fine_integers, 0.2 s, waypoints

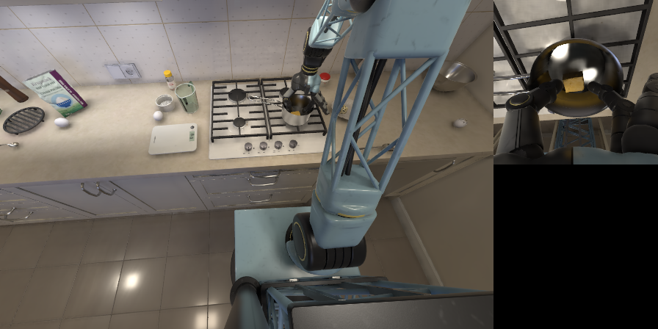R 640 -68 100, -5 1 -100, -14 -99 0, 46, tips 0 -36 176, 30 124 158, 0 33 178, -30 125 157. Base. Camera 7 200 713, 49 -2 -87, -5 -100 0
63959,-6778,10018,-31244,2221,870,4554,0,-3588,17578,3034,12415,15755,0,3297,17768,-3035,12458,15697,0,0,0

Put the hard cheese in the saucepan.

63867,-6768,12706,-31234,2223,865,4711,0,-3655,17602,3034,12458,15715,0,3433,17779,-3034,12419,15671,8,1,-1
